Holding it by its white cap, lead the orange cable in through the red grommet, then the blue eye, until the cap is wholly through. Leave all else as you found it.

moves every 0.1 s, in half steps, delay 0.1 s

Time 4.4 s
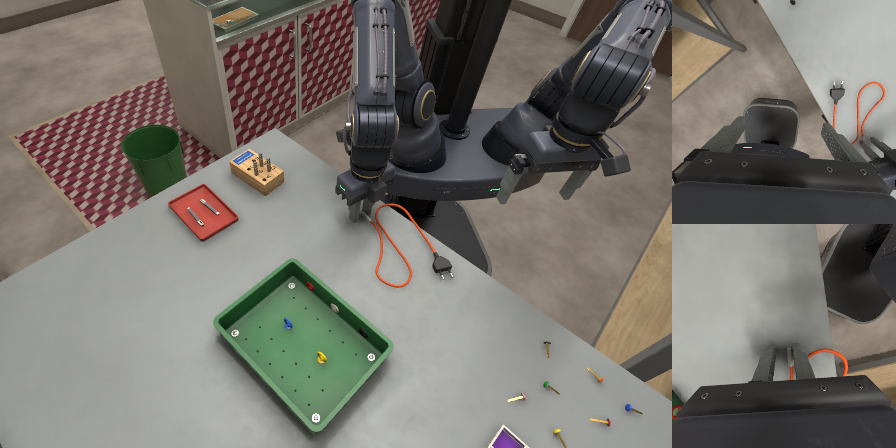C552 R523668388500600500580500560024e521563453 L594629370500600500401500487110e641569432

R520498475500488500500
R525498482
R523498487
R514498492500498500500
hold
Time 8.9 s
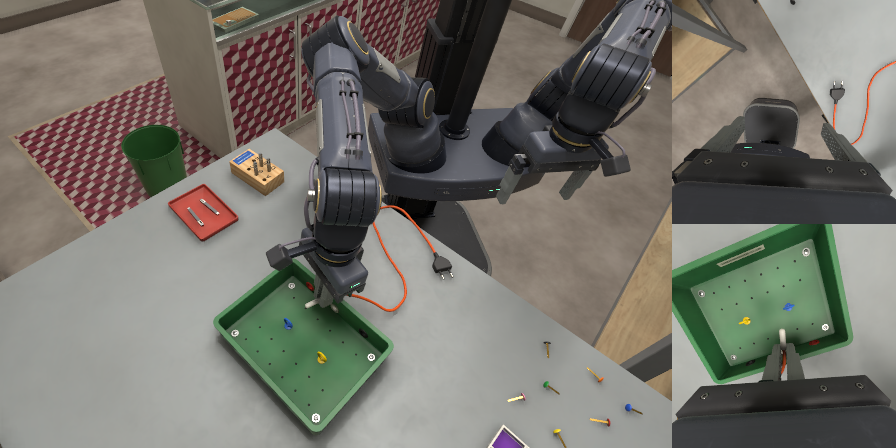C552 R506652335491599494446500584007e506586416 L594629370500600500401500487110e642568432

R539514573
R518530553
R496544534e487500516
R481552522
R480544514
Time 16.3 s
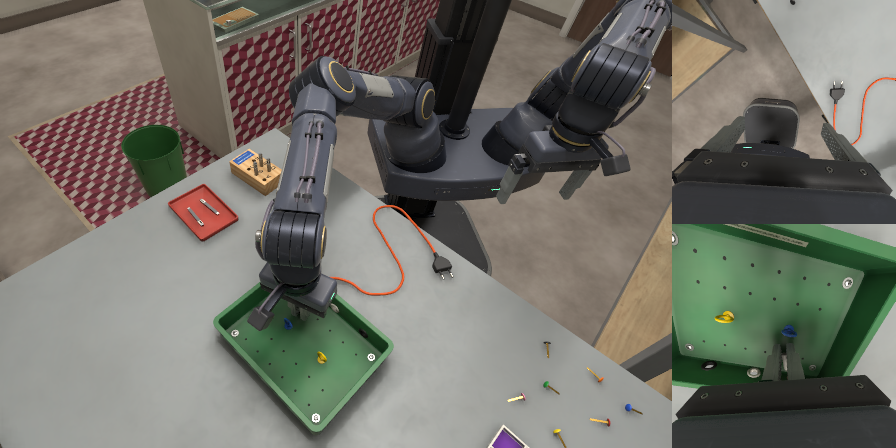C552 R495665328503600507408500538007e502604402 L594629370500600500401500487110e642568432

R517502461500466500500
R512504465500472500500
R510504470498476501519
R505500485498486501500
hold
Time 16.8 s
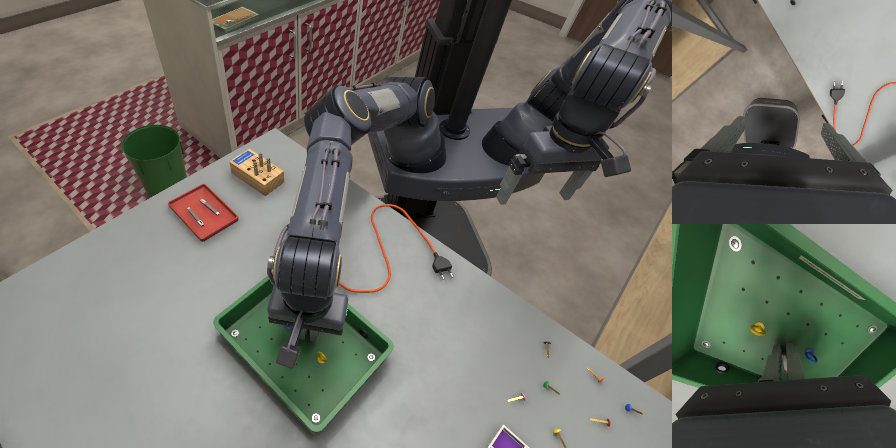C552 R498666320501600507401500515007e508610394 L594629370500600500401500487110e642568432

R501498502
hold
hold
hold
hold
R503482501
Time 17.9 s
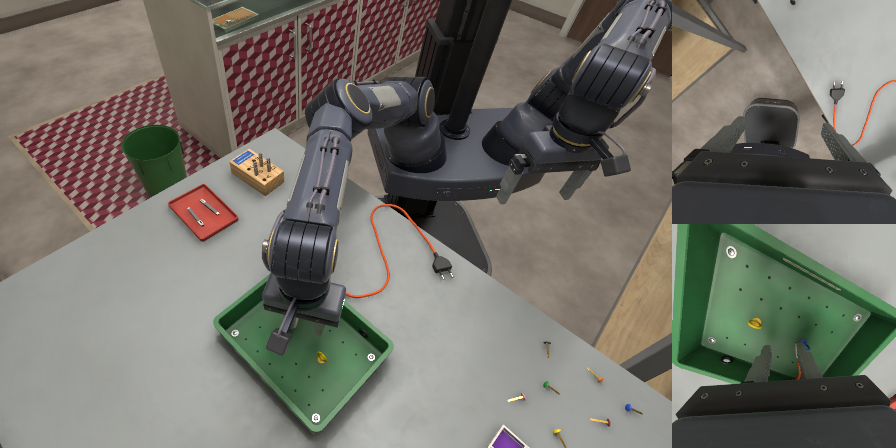C552 R496660323501600506404500529036e507606397 L594629370500600500401500487110e642568432

R493498515498520501500
R499498509
hold
hold
R501498502
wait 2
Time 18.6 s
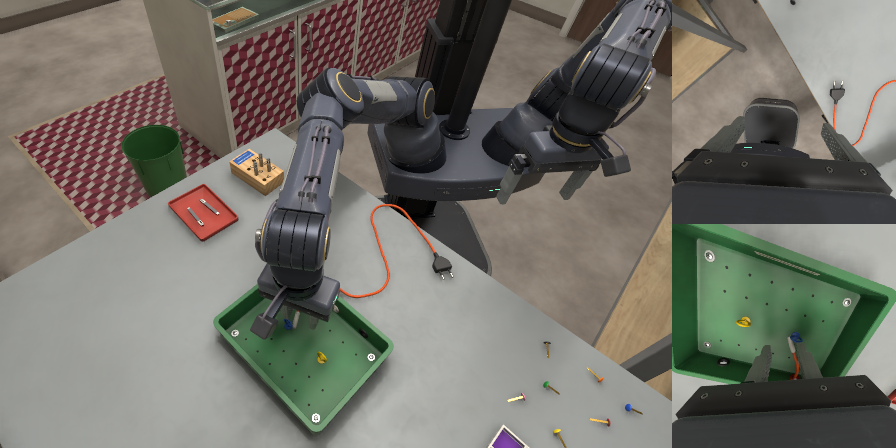C552 R494660325502600505407500537036e504605400 L594629370500600500401500487110e642568432

R498500516502488499486
R494504530504478499500
R494512534504476499500
R496518529502478499500
R498522518502486499500
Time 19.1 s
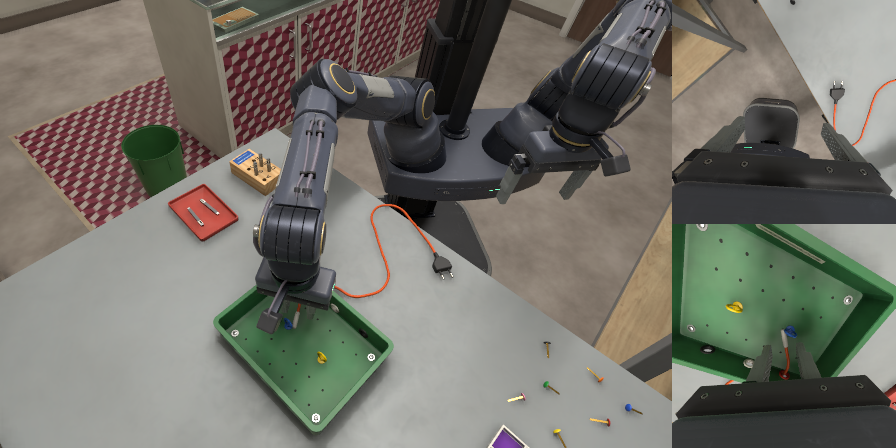C552 R493662330502600508403500523027e501603403 L594629370500600500401500487110e642568432

R499524509
R501518504
hold
hold
R501496502500500500484
hold
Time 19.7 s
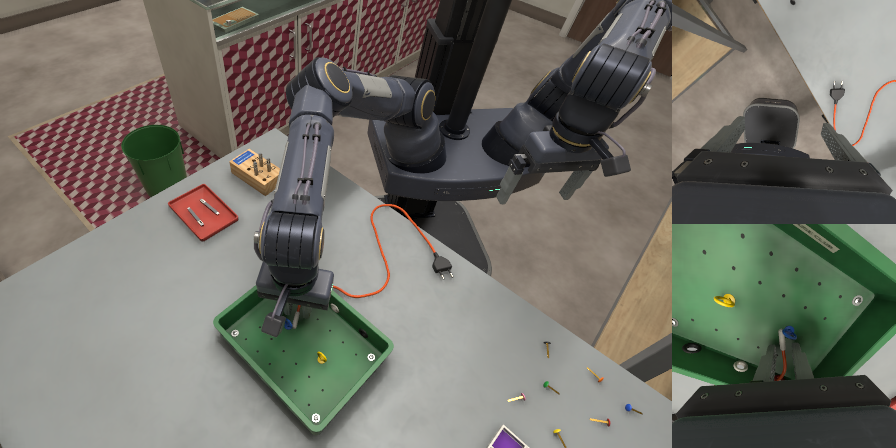C552 R493666331502600508402500519022e499604405 L594629370500600500401500487110e642568432

hold
hold
hold
hold
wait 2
R505494507496512501500
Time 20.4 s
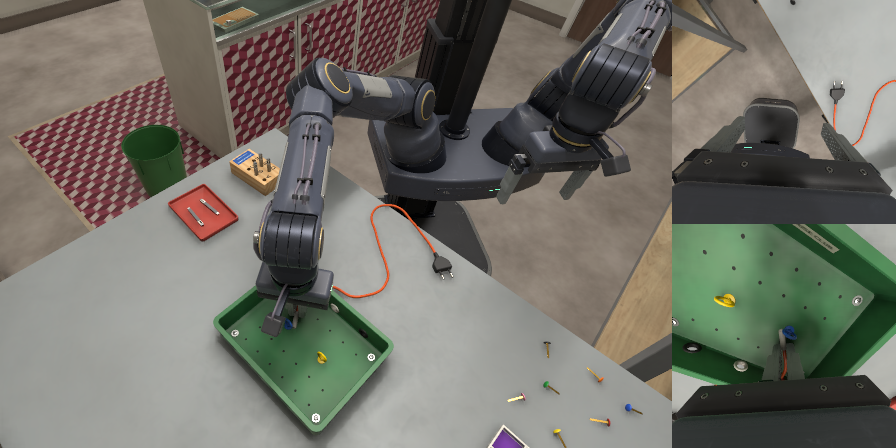C552 R493666331502600508402500519007e499604405 L594629370500600500401500487110e642568432

R508492510494526502500
R508492510494534502500
R509494507496536501500
R508494505496536501500
R508494503494536502500
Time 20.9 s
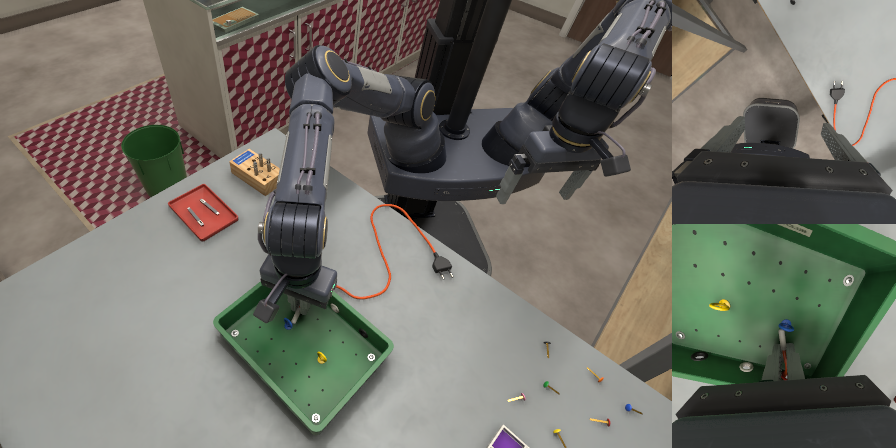C552 R494665333502600504410500543007e499599409 L594629370500600500401500487110e642568432

R507496502494534502500
R504496500496528501500e498496505
R504498500498518501500
hold
R503498501
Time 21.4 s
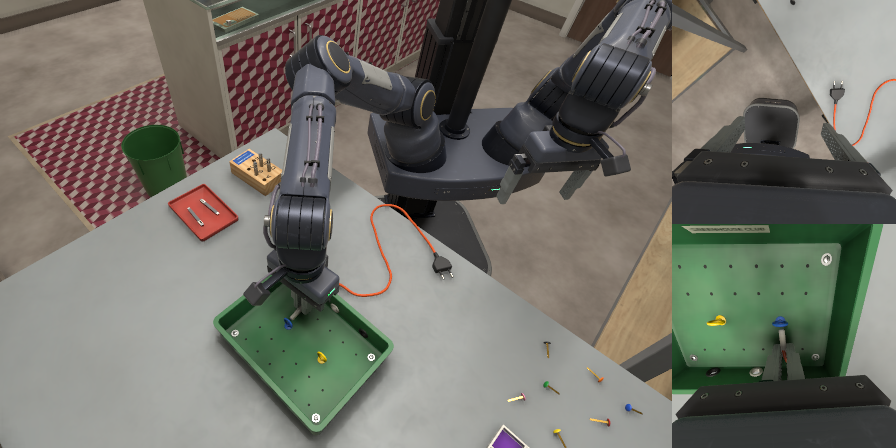C552 R495665333501600501423500564007e499597410 L594629370500600500401500487110e642568432

hold
hold
R499498496
R495498491
R491498488
R491496488
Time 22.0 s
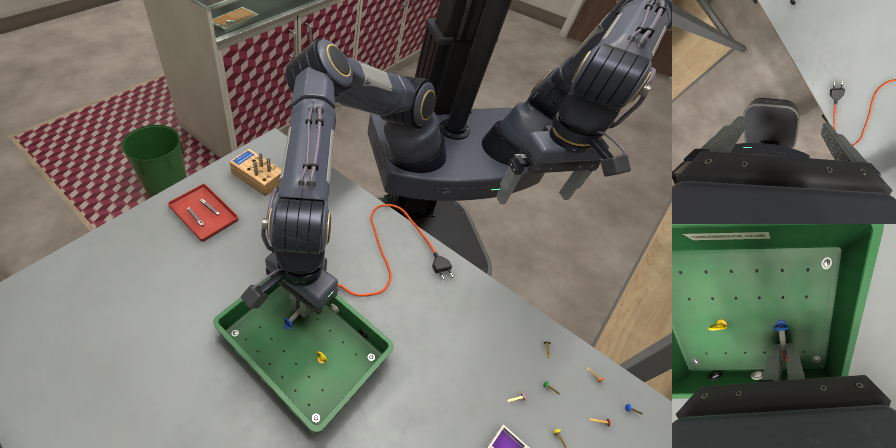C552 R494665331501600501423500564007e499599409 L594629370500600500401500487110e642568432

R491498488
R490500491
R490500491499500503500
R493500492499500503528
hold
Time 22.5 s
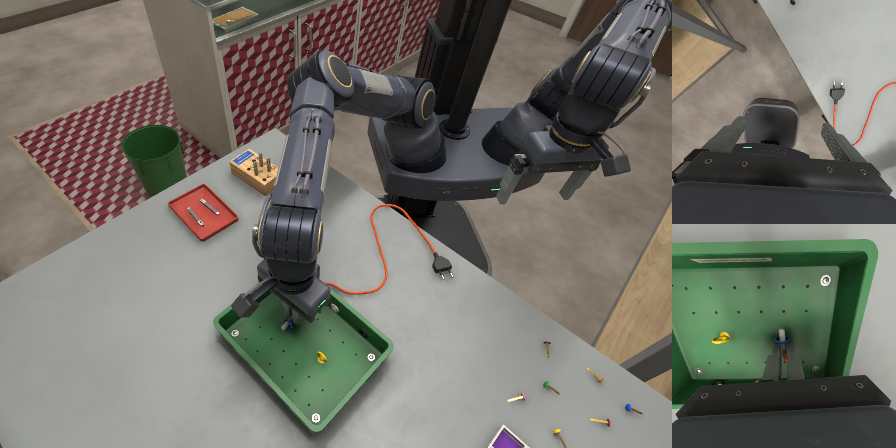C552 R492665328500600501423500563007e500601406 L594629370500600500401500487110e642568432

R500498500
hold
hold
hold
R501498502
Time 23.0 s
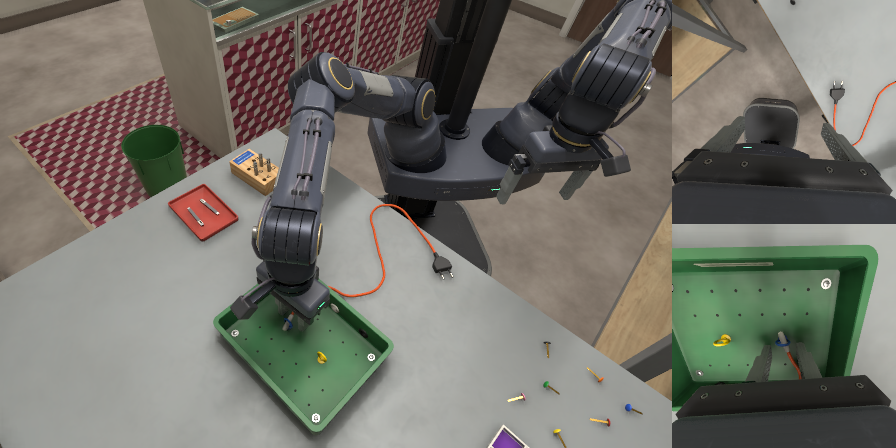C552 R491665328500600500423500563035e500602405 L594629370500600500401500487110e642568432

hold
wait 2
R493498492500494500500
R484498480500488500500
R482500475500486500500
R484500476498486501500
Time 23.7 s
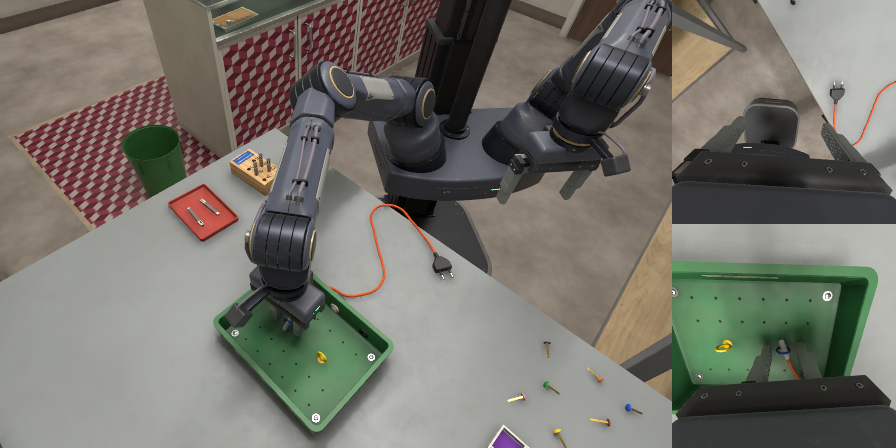C552 R488666324500600501419500558035e502606401 L594629370500600500401500487110e642568432

R491500488
R497498499
hold
R501496502500500500471
hold
R503498501
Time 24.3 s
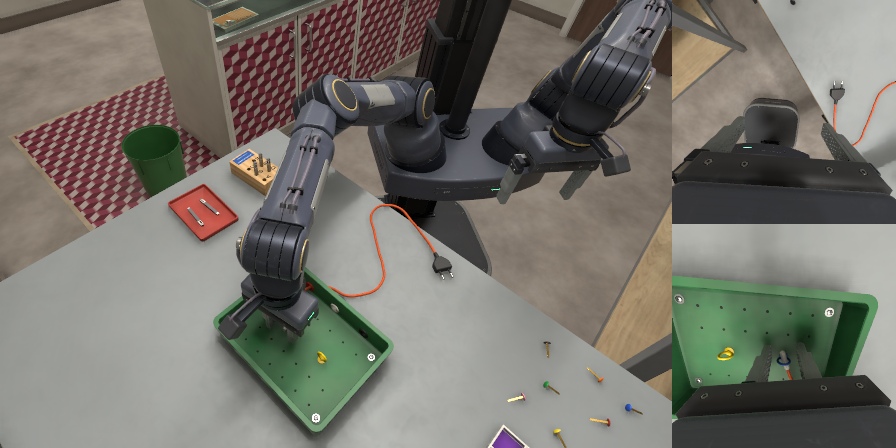C552 R487666322500600500417500555035e503608399 L594629370500600500401500487110e642568432

hold
hold
hold
hold
hold
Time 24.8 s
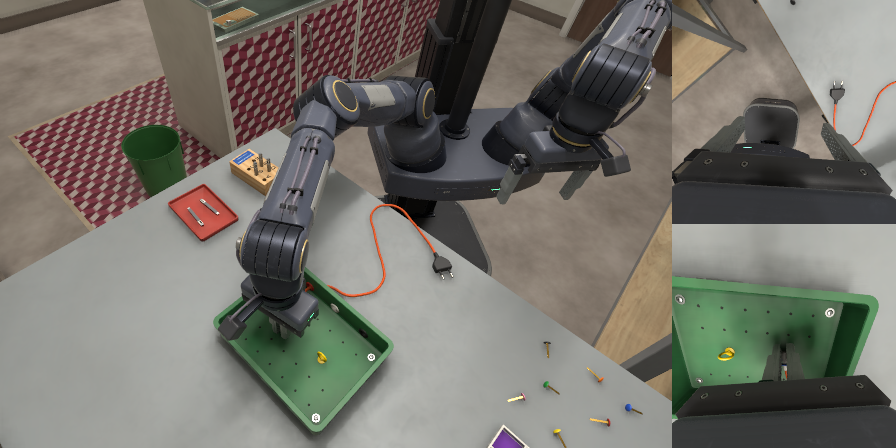C552 R487666322500600500417500555007e503608399 L594629370500600500401500487110e642568432

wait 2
R495496493
R489496483500498500500
R486498475498496501500
R485498472495496504500
R486500469492496507500
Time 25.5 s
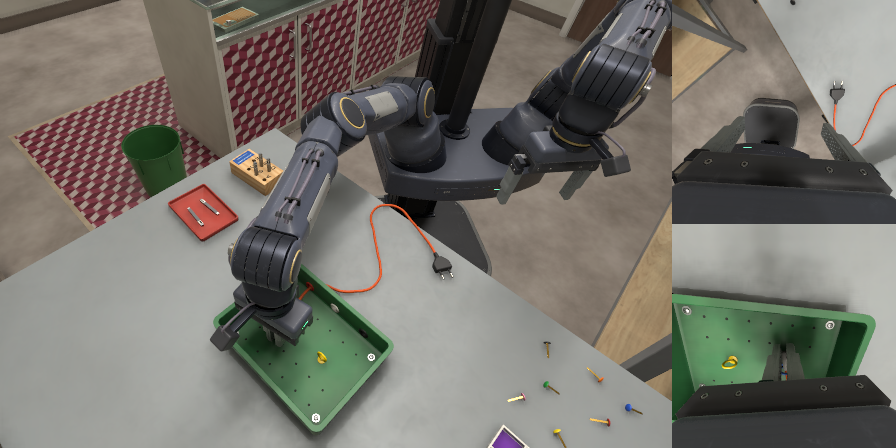C552 R484666317500600499415500553007e508615392 L594629370500600500401500487110e642568432

R490502468490496508500
R491502471490496506500
R492500479491498505535
R496498489
R501498497496500501500
